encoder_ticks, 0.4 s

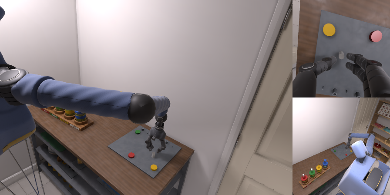R joints 110 79 -132 93 -68 4 14, 602 -734 84, -1 3 -100, 1 100 3, 28, tips 0 -26 176, 15 24 178, -15 24 178. Torso joints 798. Base. Camera -346 -1066 951, 82 38 -44, 46 -88 10
3301,2943,549,3108,1275,2097,2208,28,0,-26,176,15,24,178,-15,24,178,798,0,0,2048

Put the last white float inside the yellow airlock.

3260,2948,589,3107,1276,2084,2206,28,0,-26,176,15,25,178,-15,24,178,799,0,0,2048
